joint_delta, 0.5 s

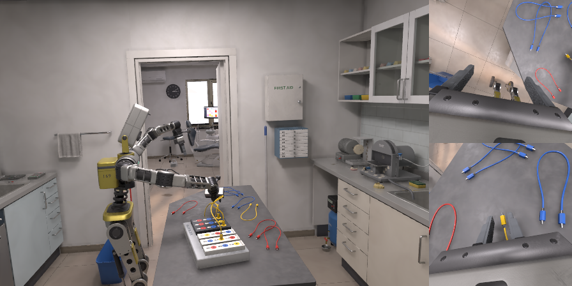R joints 88 45 -104 73 -46 46 116, 578 -170 49, 24 66 -71, 94 -34 0, 29. L joints 132 55 -102 108 109 -96 57, 418 240 287, 24 0 -97, 8 -100 2, 110. Torso joints 473. Base. Camera 270 -1954 679, 17 97 -15, 98 -17 -4

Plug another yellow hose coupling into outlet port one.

R490498501497502492496500 B500500500
